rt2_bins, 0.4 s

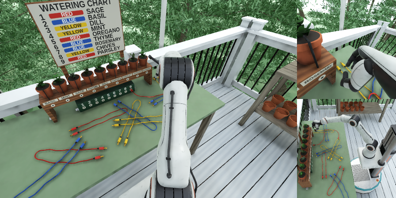R 753 -453 88, 41 15 -90, 44 -90 5, 10, tips 24 44 155, 25 89 157, 9 62 106, -14 57 94, -30 55 84. Base. Head -33 44. Camera 11 110 721, 61 -39 -69, -54 -84 0

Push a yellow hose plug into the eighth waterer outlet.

0 138 81 114 135 132 150 235 128 128 128 128 128 128 128 128 128 128 128 128 128 128 128 128 128 128 128 128
